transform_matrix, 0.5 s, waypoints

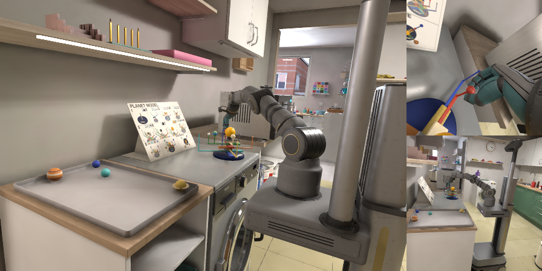R 518 -462 125, 1 1 -100, 59 -81 0, 16, tips 12 23 104, 18 53 105, 3 50 106. Base. Camera -18 820 348, 46 -87 -18, -88 -48 5
matrix: 0.811 0.585 0.007 0.518 0.585 -0.811 0.010 -0.462 0.012 -0.004 -1.000 0.125; gripper: 0.016; thumb: 0.012 0.023 0.104; index: 0.018 0.053 0.105; middle: 0.003 0.050 0.106
base: 0.000 0.000 0.000

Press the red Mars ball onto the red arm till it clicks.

matrix: 0.811 0.585 0.008 0.518 0.585 -0.811 0.009 -0.462 0.012 -0.003 -1.000 0.125; gripper: 0.026; thumb: 0.013 0.020 0.104; index: 0.018 0.058 0.106; middle: 0.003 0.059 0.106
